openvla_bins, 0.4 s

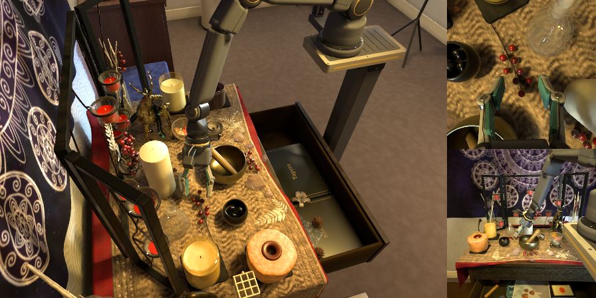R -72 117 863, -2 95 32, -99 -6 10, 53. Camera 784, 0 -64 -77

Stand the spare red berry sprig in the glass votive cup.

127 144 138 128 128 127 64
